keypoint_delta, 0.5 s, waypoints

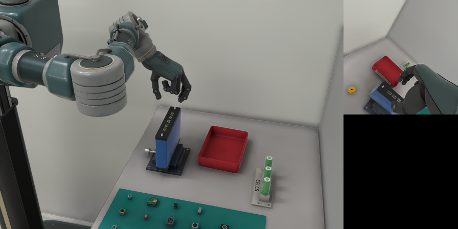R -4 570 996, 2 100 0, 99 -2 -14, 47, tips 15 16 124, 24 77 125, 7 78 126, -10 41 66, -21 40 59. Base. Camera 1568, 0 54 84, 100 0 0

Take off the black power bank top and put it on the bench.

R498542461506500506494500493t500500500i500500500m500499500r500500500l500500500 B500500500
